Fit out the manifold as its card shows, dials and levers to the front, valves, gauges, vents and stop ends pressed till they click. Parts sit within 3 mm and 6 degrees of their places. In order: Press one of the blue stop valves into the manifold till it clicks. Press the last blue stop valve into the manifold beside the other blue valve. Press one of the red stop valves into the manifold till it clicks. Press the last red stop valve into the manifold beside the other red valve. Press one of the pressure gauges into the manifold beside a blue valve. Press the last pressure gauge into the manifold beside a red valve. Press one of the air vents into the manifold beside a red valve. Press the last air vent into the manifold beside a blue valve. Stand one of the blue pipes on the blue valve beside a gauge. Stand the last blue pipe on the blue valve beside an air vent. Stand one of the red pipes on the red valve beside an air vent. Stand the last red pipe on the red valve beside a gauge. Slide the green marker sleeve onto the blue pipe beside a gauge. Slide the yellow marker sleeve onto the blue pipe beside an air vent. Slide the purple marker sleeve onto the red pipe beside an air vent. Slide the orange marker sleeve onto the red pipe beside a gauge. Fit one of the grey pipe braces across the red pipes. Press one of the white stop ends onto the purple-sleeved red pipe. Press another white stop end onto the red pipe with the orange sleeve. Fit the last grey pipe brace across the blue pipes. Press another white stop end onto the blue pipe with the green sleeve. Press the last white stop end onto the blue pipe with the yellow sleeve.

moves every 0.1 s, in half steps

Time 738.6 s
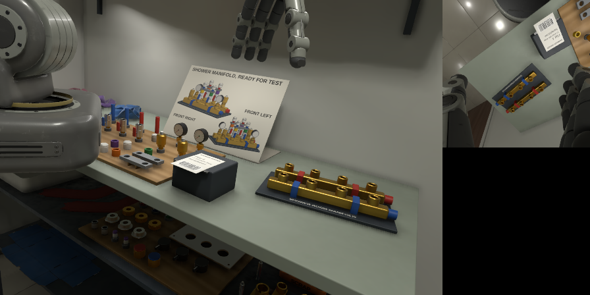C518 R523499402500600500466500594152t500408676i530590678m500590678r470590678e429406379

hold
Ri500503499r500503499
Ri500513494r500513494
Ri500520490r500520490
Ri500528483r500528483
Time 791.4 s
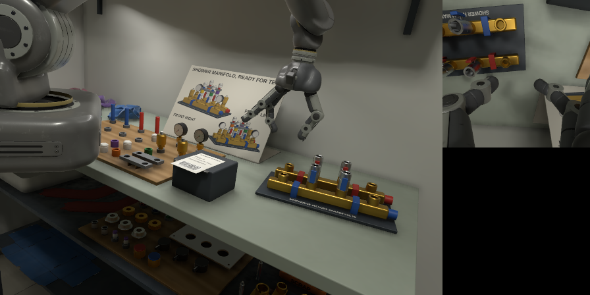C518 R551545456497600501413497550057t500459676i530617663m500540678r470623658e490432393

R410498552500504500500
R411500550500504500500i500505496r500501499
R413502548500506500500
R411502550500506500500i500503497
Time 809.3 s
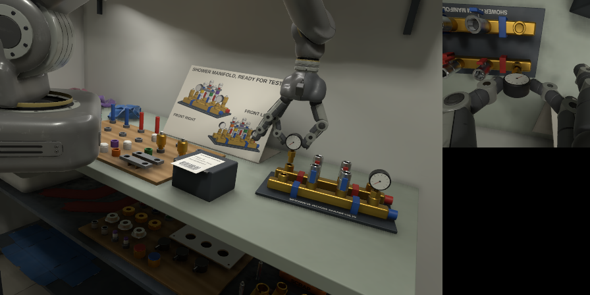C518 R556551452502600499408503539037t500469675i530598676m500529677r470598676e492434393

R502508498
R500508500
R498510500
R498510500
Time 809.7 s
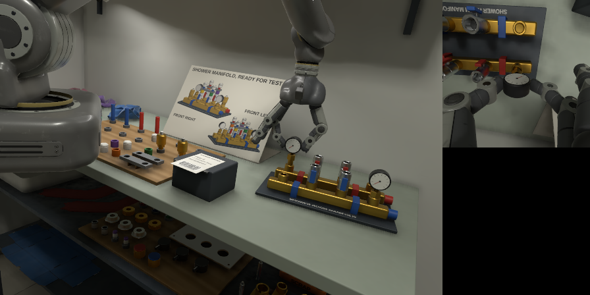C518 R556553452502600498408503539037t500469675i530598676m500529677r470598676e493435393

R500510500
R500510500
R500510500
R500510500
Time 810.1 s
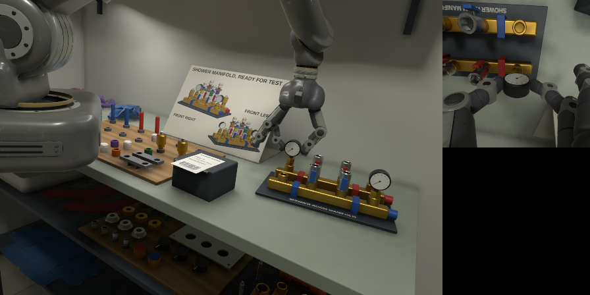C518 R556556452502600499408503539037t500469675i530598676m500529677r470598676e493436393

R500512498
R500512498
R500510500
R500514500
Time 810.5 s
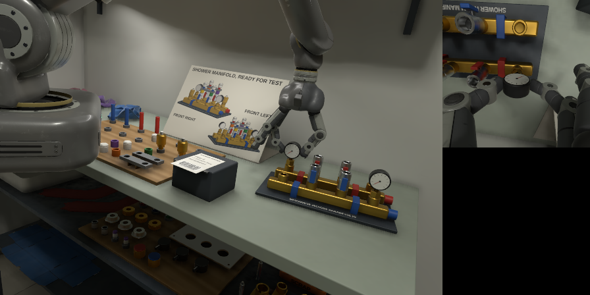C518 R556557452502600499408503539037t500469675i530598676m500529677r470598676e494436394

hold
hold
R500504500
R500496500
R500496500
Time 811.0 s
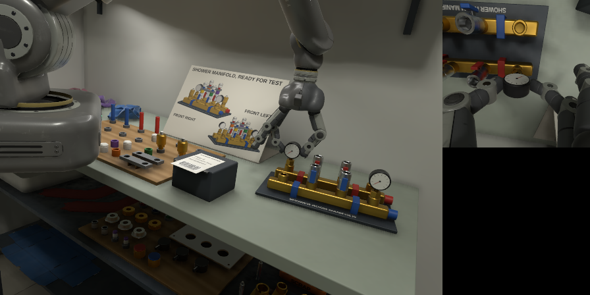C518 R556557452502600499408502539037t500469675i530598676m500529677r470598676e494436394

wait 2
Rt500512497m500482495
Rt500500499m500499500
Rt500499500m500501500
Rt500498500m500502500
Rt500497500m500503500
Rt500497500
hold
Rt500498500i500510494m500501500r500510494
